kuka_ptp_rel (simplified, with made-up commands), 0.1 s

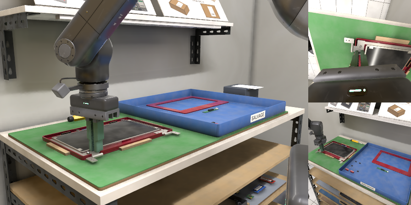R joints -6 52 85 0 43 -76, 585 -9 828, 0 0 -100, 99 -13 0, 6. Torso joints 462. Base. Camera 179 532 1064, 42 -89 -20, -91 -42 0

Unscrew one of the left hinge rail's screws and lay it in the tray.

PTP_REL {A1 0.00, A2 0.06, A3 0.00, A4 0.00, A5 -0.06, A6 -11.92}
GRIP(0.0)
